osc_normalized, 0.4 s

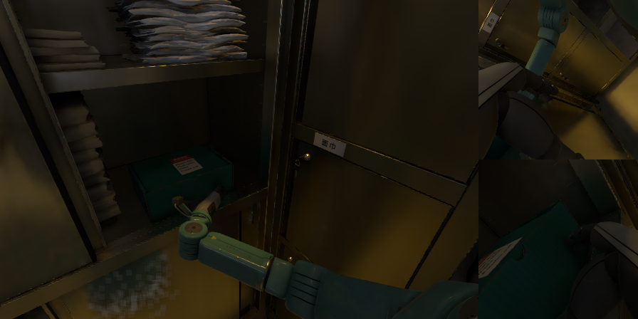R 680 -274 177, 98 2 -21, 2 -100 0, 96, tips 15 -29 113, 21 123 113, 4 123 115. L 319 119 304, 17 1 -99, -2 100 1, 96, tips 16 12 123, 21 -106 124, 4 -107 125. Base. Head -34 29. Camera 115 -51 621, 72 -50 -48, -57 -82 0

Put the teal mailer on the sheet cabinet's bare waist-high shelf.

[-0.065, 0.003, 0.010, 0.000, 0.000, 0.000, -1.00, 0.004, -0.039, -0.039, -0.001, 0.047, -0.044, -0.001, 0.050, -0.043, 0.000, 0.000, 0.000, 0.000, 0.000, 0.000, -1.00, 0.000, 0.000, 0.000, 0.000, 0.000, 0.000, 0.000, 0.000, 0.000, 0.000, 0.000, 0.000, 0.000, 0.000]
